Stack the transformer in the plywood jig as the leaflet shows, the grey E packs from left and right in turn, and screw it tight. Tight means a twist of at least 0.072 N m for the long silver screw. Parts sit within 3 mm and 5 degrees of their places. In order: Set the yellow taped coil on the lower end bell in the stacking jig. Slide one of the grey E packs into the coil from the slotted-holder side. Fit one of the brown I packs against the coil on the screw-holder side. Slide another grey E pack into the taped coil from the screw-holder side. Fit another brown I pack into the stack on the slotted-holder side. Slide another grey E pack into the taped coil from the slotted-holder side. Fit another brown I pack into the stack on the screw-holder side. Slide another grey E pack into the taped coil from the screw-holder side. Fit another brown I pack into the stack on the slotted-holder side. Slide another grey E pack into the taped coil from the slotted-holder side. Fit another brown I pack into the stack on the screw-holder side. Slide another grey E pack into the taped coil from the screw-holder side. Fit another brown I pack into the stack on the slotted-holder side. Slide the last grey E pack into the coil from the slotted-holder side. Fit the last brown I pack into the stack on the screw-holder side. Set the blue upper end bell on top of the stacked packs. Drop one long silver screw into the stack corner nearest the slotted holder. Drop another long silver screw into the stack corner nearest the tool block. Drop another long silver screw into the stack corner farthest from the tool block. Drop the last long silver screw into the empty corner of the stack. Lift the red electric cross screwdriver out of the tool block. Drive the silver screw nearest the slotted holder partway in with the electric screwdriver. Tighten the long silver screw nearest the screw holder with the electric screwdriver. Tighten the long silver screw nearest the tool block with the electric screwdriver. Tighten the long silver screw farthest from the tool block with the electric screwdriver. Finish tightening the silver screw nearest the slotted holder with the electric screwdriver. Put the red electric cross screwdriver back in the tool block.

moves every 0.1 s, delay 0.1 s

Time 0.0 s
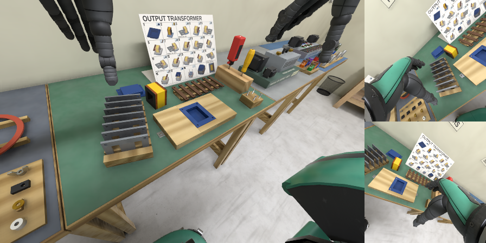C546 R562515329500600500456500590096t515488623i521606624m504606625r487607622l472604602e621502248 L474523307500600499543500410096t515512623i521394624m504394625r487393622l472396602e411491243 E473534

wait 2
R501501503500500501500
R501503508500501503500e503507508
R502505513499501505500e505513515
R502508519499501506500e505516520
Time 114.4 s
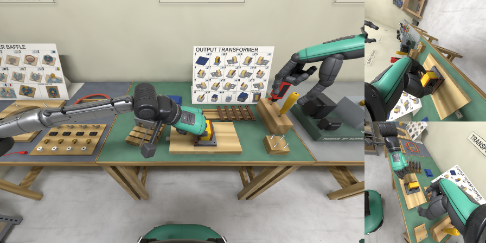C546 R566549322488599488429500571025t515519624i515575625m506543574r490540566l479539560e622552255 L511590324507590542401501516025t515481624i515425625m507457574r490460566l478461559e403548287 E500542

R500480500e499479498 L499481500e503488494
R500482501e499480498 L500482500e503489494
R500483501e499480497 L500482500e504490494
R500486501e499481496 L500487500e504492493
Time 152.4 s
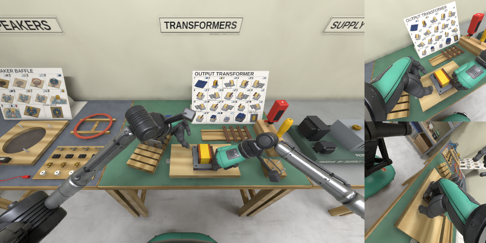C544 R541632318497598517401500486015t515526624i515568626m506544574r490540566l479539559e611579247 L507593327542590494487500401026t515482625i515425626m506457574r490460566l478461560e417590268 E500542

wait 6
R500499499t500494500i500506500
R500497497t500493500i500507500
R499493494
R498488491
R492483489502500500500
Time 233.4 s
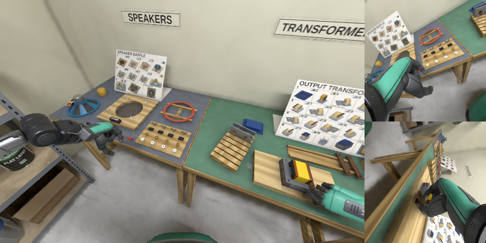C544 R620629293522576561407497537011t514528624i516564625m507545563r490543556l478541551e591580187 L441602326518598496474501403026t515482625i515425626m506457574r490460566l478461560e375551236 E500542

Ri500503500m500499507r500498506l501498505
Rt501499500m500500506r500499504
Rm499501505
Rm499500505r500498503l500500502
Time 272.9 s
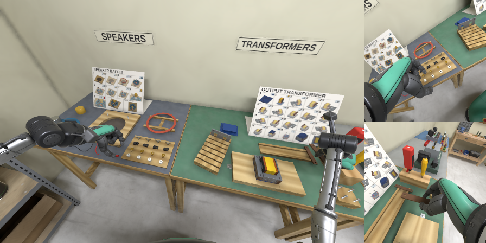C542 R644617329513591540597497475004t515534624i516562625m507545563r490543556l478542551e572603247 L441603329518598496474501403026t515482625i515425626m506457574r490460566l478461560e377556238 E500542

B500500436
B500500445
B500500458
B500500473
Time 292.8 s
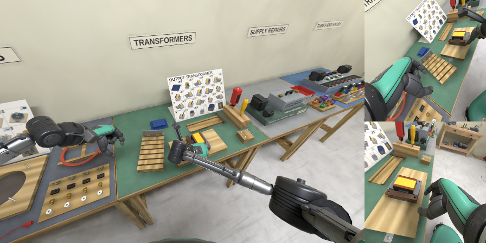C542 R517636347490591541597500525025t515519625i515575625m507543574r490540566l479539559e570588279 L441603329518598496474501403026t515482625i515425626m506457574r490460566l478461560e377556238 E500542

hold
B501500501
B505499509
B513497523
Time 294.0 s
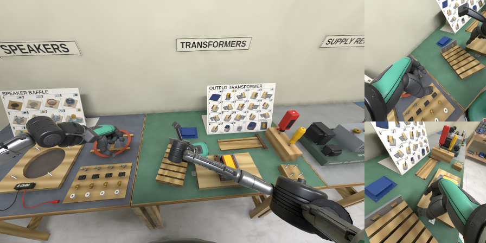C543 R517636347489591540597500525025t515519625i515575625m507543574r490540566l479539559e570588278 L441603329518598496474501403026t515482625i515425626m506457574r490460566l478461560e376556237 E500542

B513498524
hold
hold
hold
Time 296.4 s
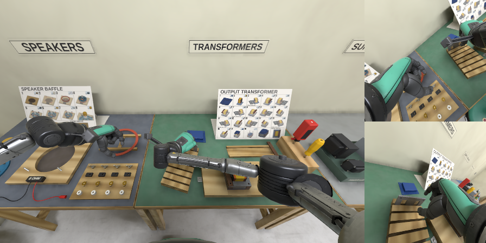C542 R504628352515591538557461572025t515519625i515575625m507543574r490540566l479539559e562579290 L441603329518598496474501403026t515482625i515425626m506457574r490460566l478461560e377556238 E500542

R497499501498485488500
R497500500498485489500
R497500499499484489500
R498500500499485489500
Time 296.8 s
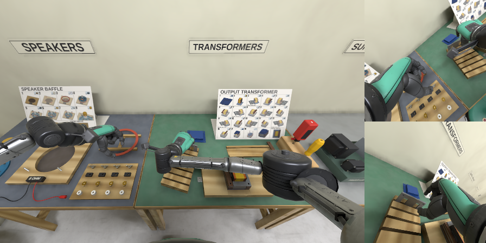C542 R503628352523589540532455583025t515519625i515575625m507543574r490540566l479539559e565576292 L441603329518598496474501403026t515482625i515425626m506457574r490460566l478461560e377556238 E500542

R498501500499485489500
R498502500499485489500e508490506
R499503499499485488500
R500503499499485488500
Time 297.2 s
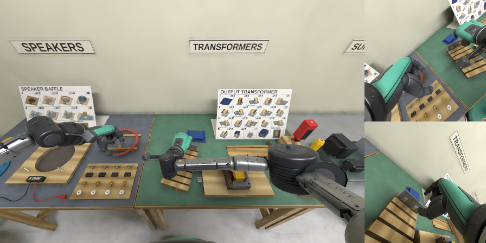C542 R503629352528585545504453588025t515519625i515575625m507543574r490540566l479539559e568572294 L441603329518598496474501403026t515482625i515425626m506457574r490460566l478461560e377556238 E500542

R500503499499485489500
R500504499499485489500
R500504499500485488500
R501505500500485488500
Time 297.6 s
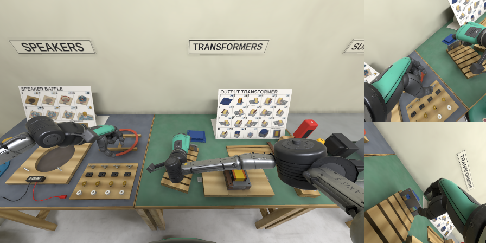C542 R503630351532580551476455586025t515519625i515575625m507543574r490540566l479539559e572569295 L441603329518598496474501403026t515482625i515425626m506457574r490460566l478461560e377556238 E500542

R501505500500485488500e507489504
R501505499500485488500e508488504
R501506499500485488500e507489504
R502507500501485488500e506491503
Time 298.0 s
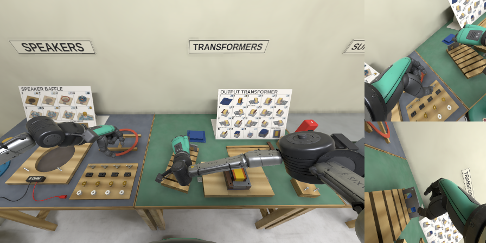C542 R503633351534574559449462577025t515519625i515575625m507543574r490540566l479539559e575565297 L441603329518598496474501403026t515482625i515425626m506457574r490460566l478461560e377556238 E500542

R501507501501485488500e505491503
R501508500500485488500e504491503
R501508501501486488500e503491503
R502508501501486488500
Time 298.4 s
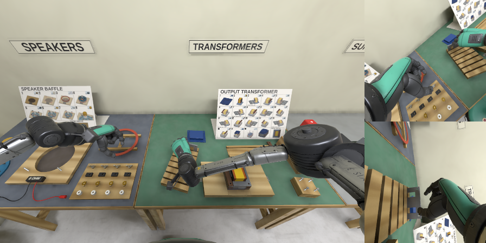C542 R504636351533567567428472563025t515519625i515575625m507543574r490540566l479539559e576561298 L441603329518598496474501403026t515482625i515425626m506457574r490460566l478461560e377556238 E500542

R501509501501486488500
R501510501501486488500
R501510502501486487500e504499499
R501511502501486487500e504501498
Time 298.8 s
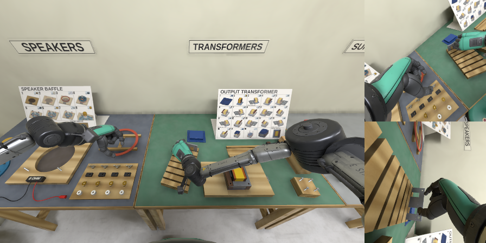C542 R504640352529559575412486545025t515519625i515575625m507543574r490540566l479539559e577559298 L441603329518598496474501403026t515482625i515425626m506457574r490460566l478461560e377556238 E500542

R501511502501487489500e502499500
R500508502501489491500e502500499
R500505501501492493500e503503498
R500503501500495496500e504504497
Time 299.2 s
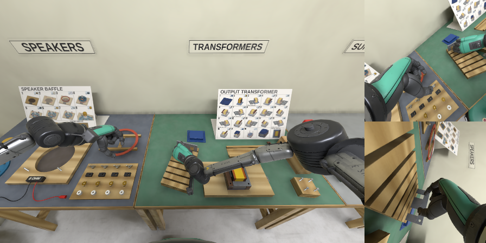C542 R504644353525554581405499530025t515519625i515575625m507543574r490540566l479539559e578560298 L441603329518598496474501403026t515482625i515425626m506457574r490460566l478461560e377556238 E500542

R500502500500498498500
hold
hold
R500500500
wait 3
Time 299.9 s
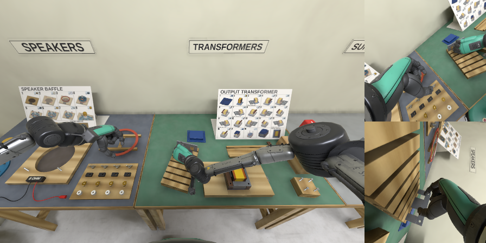C542 R504644353524553581404500528025t515519625i515575625m507543574r490540566l479539559e579560297 L441603329518598496474501403026t515482625i515425626m506457574r490460566l478461560e377556238 E500542

R501501501
R501503503
R502505506
R504507509499499501500
R505508511
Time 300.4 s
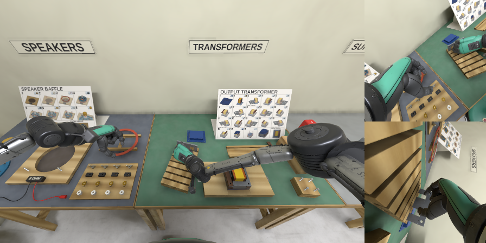C542 R505647356523554581404500528025t515519625i515575625m507543574r490540566l479539559e579561297 L441603329518598496474501403026t515482625i515425626m506457574r490460566l478461560e377556238 E500542

R505507511499500500500
R503504509
R502501507
R501500505
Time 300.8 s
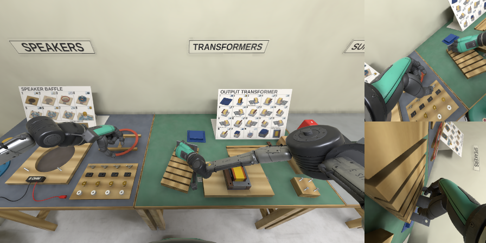C542 R507649360523555580404500528025t515519625i515575625m507543574r490540566l479539559e578562297 L441603329518598496474501403026t515482625i515425626m506457574r490460566l478461560e377556238 E500542

R500500503
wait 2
Rt500504500i500498500
Rt500507500i500496500
Ri500496500
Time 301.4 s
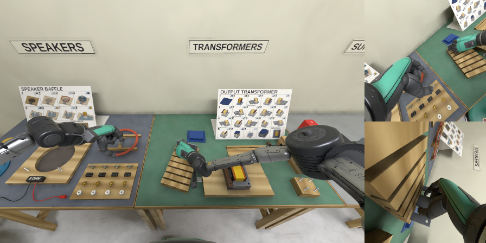C542 R507649361523555580404500528022t515521625i515573625m507543574r490540566l479539559e578562297 L441603329518598496474501403026t515482625i515425626m506457574r490460566l478461560e377556238 E500542

Rt500500499i500496500
Rt500505499
Rt501514496i502487497m500500498r500500498l500500498
Rt502523494i503480494m500500497r500500497l501500497
Rt502524494i503478494m500500497r500500497
Rm500500497r500500497l501501497
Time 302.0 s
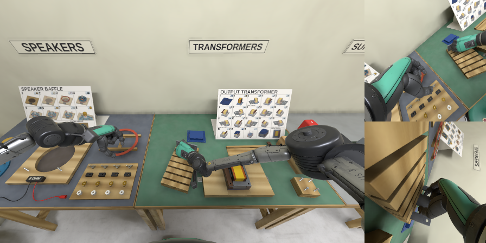C542 R507649361523555580404500528018t516524624i516571625m507543571r490540564l479539557e578562297 L441603329518598496474501403026t515482625i515425626m506457574r490460566l478461560e377556238 E500542

Rm500500497r500500497
Rm500500497r500500497l500500498
Rm500500497r500500497l500500498
hold
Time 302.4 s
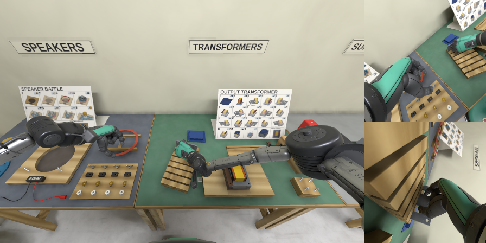C542 R507649361523555580404500528018t516524624i516571625m507543568r490540560l479540554e578562297 L441603329518598496474501403026t515482625i515425626m506457574r490460566l478461560e377556238 E500542

Rt501522494i502479494m500500497r500501497l500501498
R500498500t501521494i502480494l500501498
R500495500t501520495i502480495m500501498
R500489500t502519495i503481495m500501498r499501499l500501499
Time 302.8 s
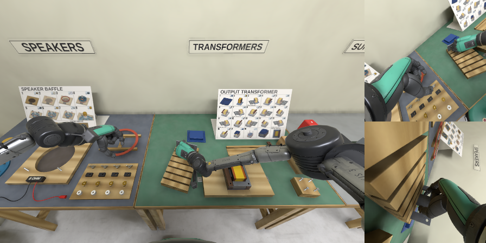C542 R507649360523555580404500528018t515524624i515571625m507543565r490541557l478541552e578562297 L441603329518598496474501403026t515482625i515425626m506457574r490460566l478461560e377556238 E500542

R500483500t501519495e504488504
R500479500499499500500i502482495m500501499r499502499e506483505
R499476499498499498500e506480505
R498476499496498496500e503476507
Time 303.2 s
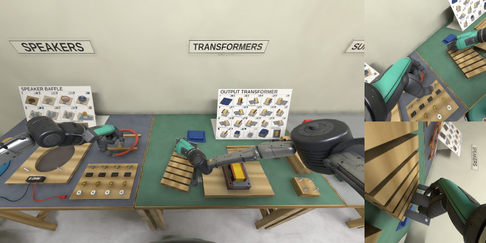C542 R507642361523555580404501527019t516524624i515571625m507545563r490542556l478542551e581555299 L441603329518598496474501403026t515482625i515425626m506457574r490460566l478461560e377556238 E500542

R497478498493497493500
R496483497490496490500
R494486497488495488500e489470509
R494489496486494487500t499518495e486472508
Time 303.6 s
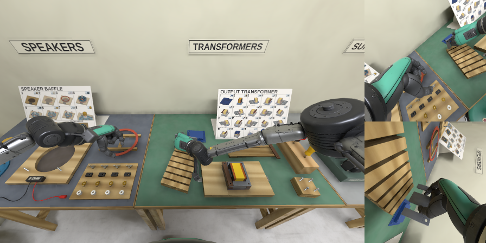C542 R505634360526561575403515521019t516524624i514571625m507545563r490543556l478542551e578543302 L441603329518598496474501403026t515482625i515425626m506457574r490460566l478461560e377556238 E500542

R496490496486493487500e487472506
R498492494485493488500e486474505
R500493493484494489500e488477503
R502494492484494489500i503482495e490483502
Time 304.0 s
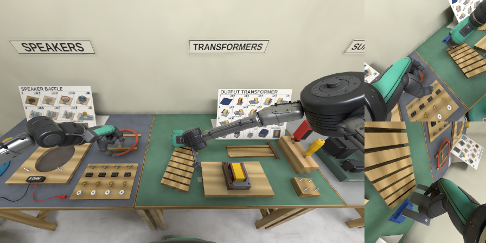C542 R504631358531570564407535506019t515524624i514571625m507545563r490543556l478542551e573532305 L441603329518598496474501403026t515482625i515425626m506457574r490460566l478461560e377556238 E500542

R503495492484493490500e494491501
R505498490483492491500e500501500
R507498489483492492500t500519495i503480495e501504500
R510500488483491492500
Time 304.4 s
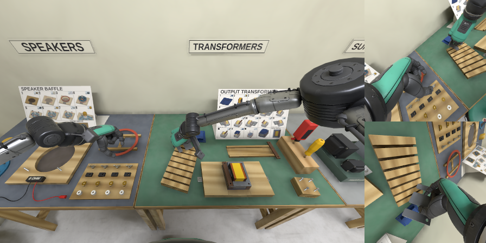C542 R506629354535579551413547487019t515524624i515572625m507545563r490543556l478542551e572531305 L441603329518598496474501403026t515482625i515425626m506457574r490460566l478461560e377556238 E500542

R511501487483491493500t501520495
R512502486483491494500
R513502486484490494500t502519495
R515503487484489494500
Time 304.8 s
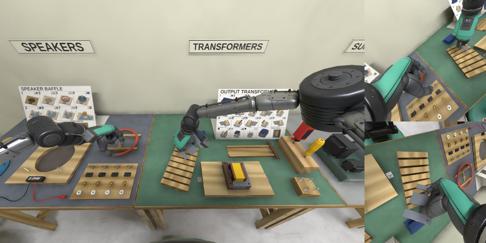C542 R511630348538585536421550464019t514525624i515572625m507545563r490543556l478542551e572535305 L441603329518598496474501403026t515482625i515425626m506457574r490460566l478461560e377556238 E500542

R516504487484489495500
R517505486484489496500t502517495i502481495
R518505485485488496500
R519505486486487496500
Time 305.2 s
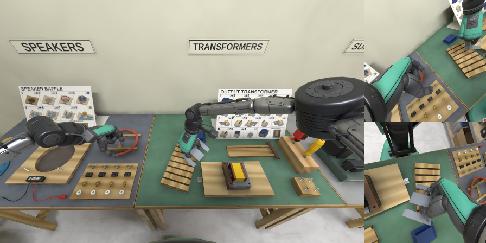C542 R519633342539589522433544440019t514525624i515572625m507545563r490543556l478542551e572540304 L441603329518598496474501403026t515482625i515425626m506457574r490460566l478461560e377556238 E500542

R518505486486487496500e493507501
R518504486486487496500t502519495i503479494
R518504486487487496500
R517504487487486496500
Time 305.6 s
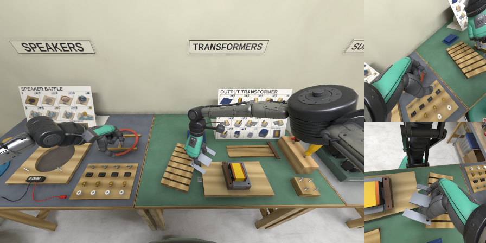C542 R527635336541591511449533421019t515525624i515572625m507545563r490543556l478542551e570543304 L441603329518598496474501403026t515482625i515425626m506457574r490460566l478461560e377556238 E500542

R517503487487485496500
R517502488488485495500
R516501489489485495500
R515501489489485495500
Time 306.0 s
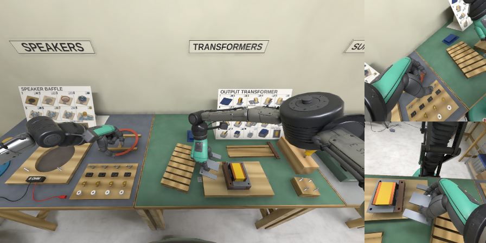C542 R534637330544589505470520407019t514524624i515572625m507545563r490543556l478542551e567547304 L441603329518598496474501403026t515482625i515425626m506457574r490460566l478461560e377556238 E500542

R514500490489485495500e493511499
R512500491490486495500e492510499
R511502492491487495500
R508505494494490496500
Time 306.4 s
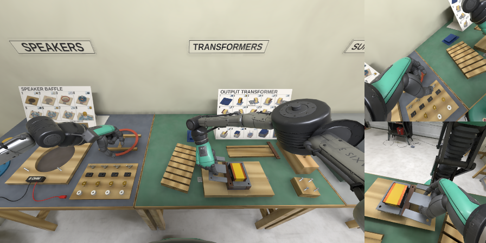C542 R540638326550587501492506400019t514524624i515572625m507545563r490543556l478542551e564551304 L441603329518598496474501403026t515482625i515425626m506457574r490460566l478461560e377556238 E500542

R505507495496493498500
R503506497498497499500
R501505499499499499500
hold
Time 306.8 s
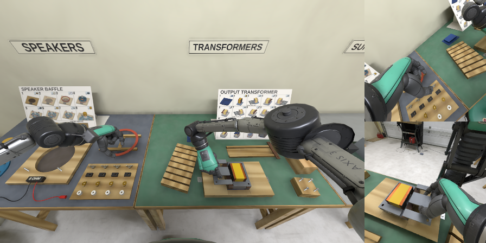C542 R543641324552585501501500400019t514524624i515571625m507545563r490543556l478542551e562553303 L441603329518598496474501403026t515482625i515425626m506457574r490460566l478461560e377556238 E500542

hold
hold
hold
R500499500
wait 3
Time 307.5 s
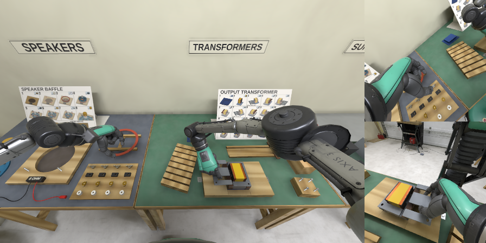C542 R543641324553585501501500400019t514524624i515571625m507545563r490543556l478542551e561554303 L441603329518598496474501403026t515482625i515425626m506457574r490460566l478461560e377556238 E500542

R501500500t504520495
R502502500500501501500
R503503500
R503504501500502501500
R503503501
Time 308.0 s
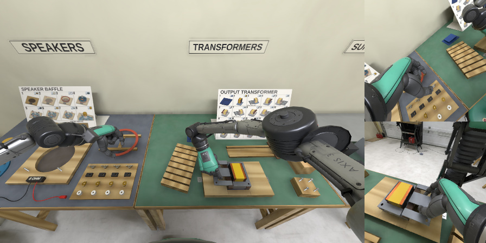C542 R544643325552586500499500400019t516524624i515571625m507545563r490543556l478542551e562555303 L441603329518598496474501403026t515482625i515425626m506457574r490460566l478461560e377556238 E500542

R502502500t501520495
hold
hold
hold
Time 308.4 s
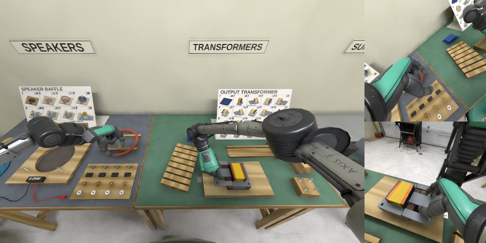C542 R544644325551586500499500400019t515524624i515571625m507545563r490543556l478542551e562555303 L441603329518598496474501403026t515482625i515425626m506457574r490460566l478461560e377556238 E500542

hold
hold
Rt502519495i502481495
hold
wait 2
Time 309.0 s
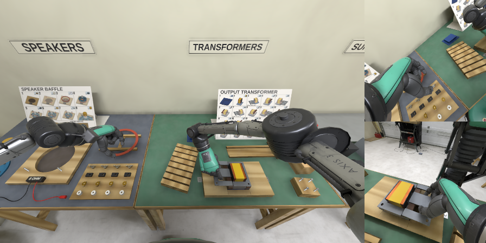C542 R544644325551586500499500400019t515524624i514571625m507545563r490543556l478542551e562555303 L441603329518598496474501403026t515482625i515425626m506457574r490460566l478461560e377556238 E500542

hold
R500499499500499500500
hold
R501499500500499501500
R502498500500499501500
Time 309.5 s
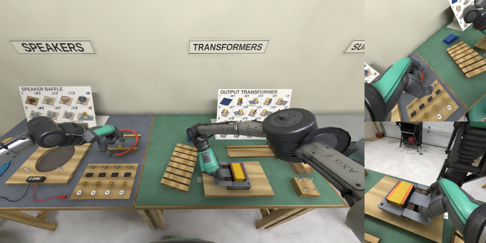C542 R544644324551586500500500400019t515524624i514571625m507545563r490543556l478542551e563555303 L441603329518598496474501403026t515482625i515425626m506457574r490460566l478461560e377556238 E500542

R503498500500499501500
R503499499
R502499500
R502499500
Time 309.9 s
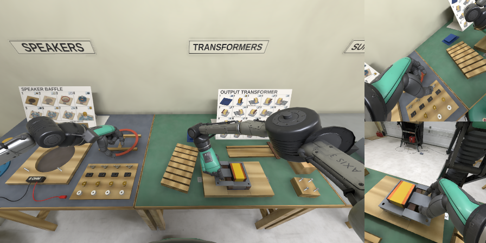C542 R545644324550587500501500400019t515524624i514571625m507545563r490543556l478542551e564554303 L441603329518598496474501403026t515482625i515425626m506457574r490460566l478461560e377556238 E500542

hold
R501499500
hold
hold
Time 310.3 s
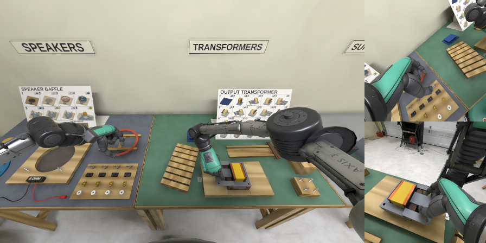C542 R546644324550586500501500400019t515524624i514571625m507545563r490543556l478542551e564554303 L441603329518598496474501403026t515482625i515425626m506457574r490460566l478461560e377556238 E500542

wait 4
R501499500500499500500t501518495
R502499500
R503499499
R503499499
R502499500
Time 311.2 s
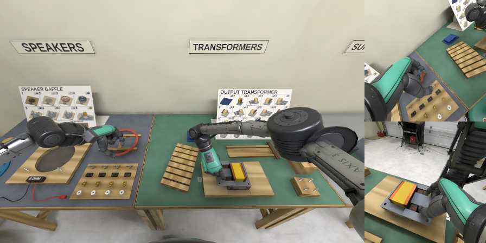C542 R547644324550586501502500400019t514524624i514571625m507545563r490543556l478542551e565554303 L441603329518598496474501403026t515482625i515425626m506457574r490460566l478461560e377556238 E500542

R501499500
hold
hold
R500500500t502514497i503485497
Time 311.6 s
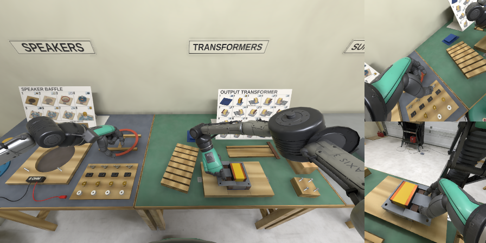C542 R548644324550586501502500400019t514524624i514571625m507545563r490543556l478542551e566554303 L441603329518598496474501403026t515482625i515425626m506457574r490460566l478461560e377556238 E500542

Rt501505499i501495499
Rt500499500i500501500
Ri499501500
Rt500498500i500502500
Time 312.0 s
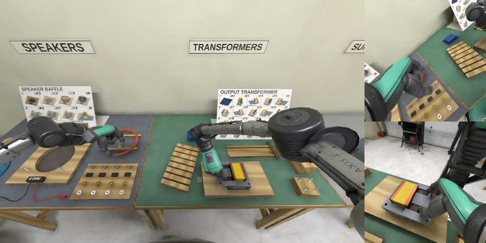C542 R548644324550586501502500400022t514522625i514573625m507545563r490543556l478542551e565554303 L441603329518598496474501403026t515482625i515425626m506457574r490460566l478461560e377556238 E500542

Rt500498500i500502500
Rt500497500i500502500
Rt500497500i500501500m500499502r500499501l500499501
Rm500499506r500499502l500500503
Rm500499507r500498506l501498505
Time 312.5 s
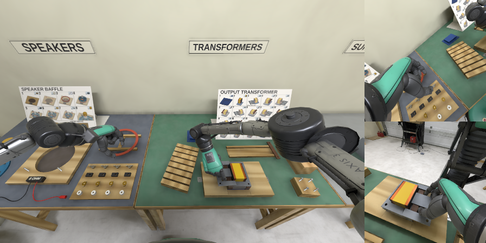C542 R548644324550586501502500400025t514519624i514575625m507544565r490542557l478541552e565554303 L441603329518598496474501403026t515482625i515425626m506457574r490460566l478461560e377556238 E500542

R500499500
R500497500t501498500
R500496500r500500501
R497494502500499500500t500499500
